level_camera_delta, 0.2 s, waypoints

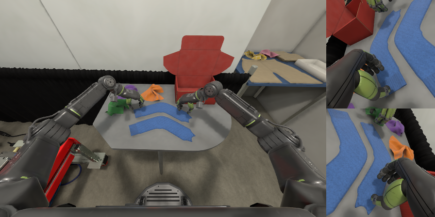R 127 500 433, 0 100 0, -85 0 53, 39, tips 15 20 124, 21 74 126, 4 74 125, -12 75 122, -28 76 109. L -170 507 470, 1 100 0, -94 1 -34, 38, tips 15 -20 125, 21 -73 125, 4 -74 126, -12 -74 122, -28 -76 109. Base. Head 0 48. Camera 1360, 0 74 67, 100 0 0

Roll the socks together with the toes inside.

R500517503500501501499t500501500i500499500m500499500r500500500l500499500 L509516509500498501500t500500500i500500500m499500499r500499500l500500500 B500500500
